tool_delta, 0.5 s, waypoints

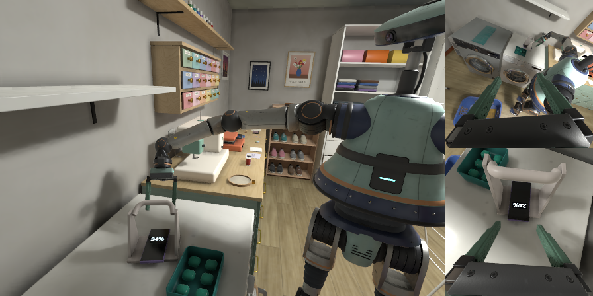R -207 442 676, 6 82 -56, -100 1 -10, 80. L 688 -46 282, -80 58 16, -7 -35 94, 80. Camera 532, 1 30 95, 100 -3 0

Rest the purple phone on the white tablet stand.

done
